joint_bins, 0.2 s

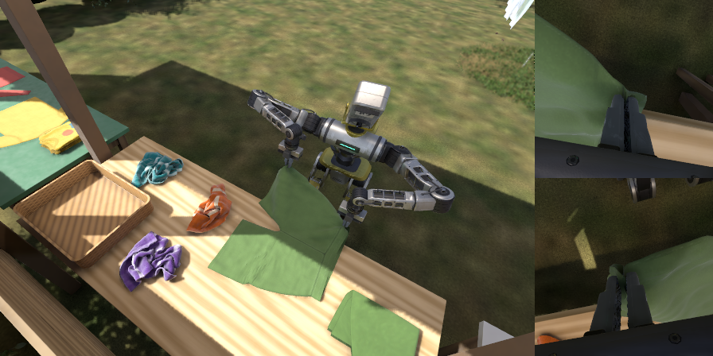R joints 136 66 -116 140 -66 88 -109, 268 -225 970, 0 0 -100, 3 100 0, 8. L joints 107 43 -109 118 97 -78 72, 375 147 879, 0 0 -100, 2 100 0, 3. Torso joints 334. Base. Camera 1157 118 1936, -59 -30 -75, -51 86 6

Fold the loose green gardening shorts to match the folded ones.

129 124 132 118 133 132 122 14 131 128 131 123 133 124 123 0 128 128 128 128
